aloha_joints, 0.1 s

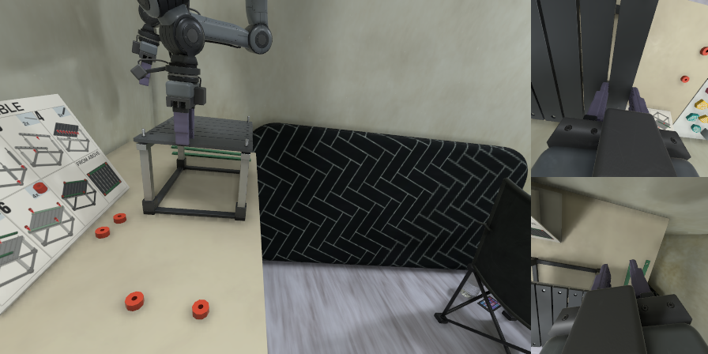R joints -17 4 2 114 14 -86 -14, 373 -312 302, 20 -10 -98, -1 -100 10, 36. L joints 61 25 -116 97 -54 -30 -44, 304 114 218, -1 0 -100, 40 92 0, 39. Torso joints 758. Base. Camera 393 688 381, -44 -80 -40, -89 44 12
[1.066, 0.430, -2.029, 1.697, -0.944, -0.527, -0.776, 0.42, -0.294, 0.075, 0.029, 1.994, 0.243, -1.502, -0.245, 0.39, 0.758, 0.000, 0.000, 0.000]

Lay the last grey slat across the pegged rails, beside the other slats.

[1.065, 0.430, -2.029, 1.695, -0.942, -0.528, -0.778, 0.57, -0.294, 0.074, 0.029, 1.994, 0.243, -1.502, -0.245, 0.39, 0.758, 0.000, 0.000, 0.000]
